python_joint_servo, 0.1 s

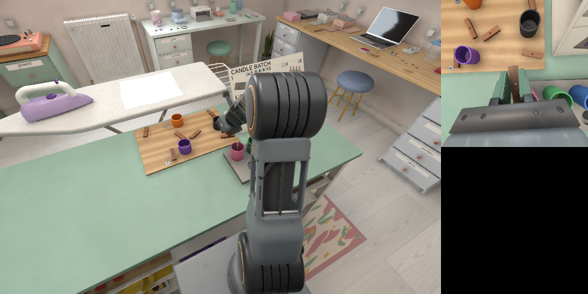R joints 23 20 114 46 22 112, 539 -148 144, 55 6 -83, 10 -99 0, 17. Torso joints 461. Base. Head -26 48. Camera 11 132 687, 60 -29 -74, -44 -90 0
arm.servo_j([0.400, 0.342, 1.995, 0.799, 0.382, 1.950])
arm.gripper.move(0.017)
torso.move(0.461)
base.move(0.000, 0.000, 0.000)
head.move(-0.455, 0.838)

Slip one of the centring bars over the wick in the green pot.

arm.servo_j([0.528, 0.308, 2.007, 0.793, 0.440, 1.899])
arm.gripper.move(0.009)
